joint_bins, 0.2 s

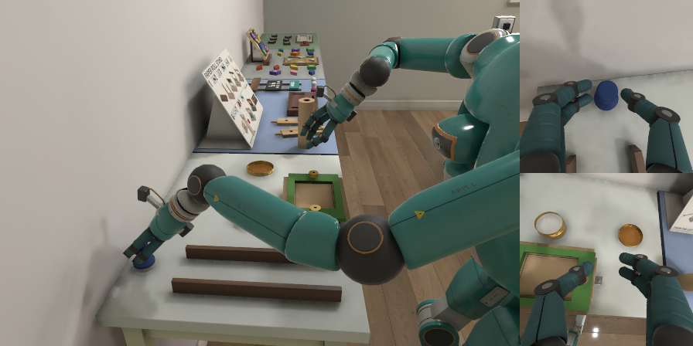R joints 64 73 -50 142 43 -84 156, 457 -202 146, 64 5 -76, 23 -96 13, 36, tips 0 -27 145, 12 26 146, -12 26 147. L joints 71 34 -40 60 34 -54 123, 763 194 58, 70 -5 -71, -7 -100 0, 41, tips 0 29 145, 12 -28 147, -12 -29 146. Torso joints 455. Base. Camera 382 754 563, 19 -86 -48, -98 -20 -3

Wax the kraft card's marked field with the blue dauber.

128 128 128 128 128 128 128 74 128 128 128 128 128 128 128 128 128 128 127 128 127 128 129 128 65 128 125 128 128 131 128 128 130 128 128 128 128 128
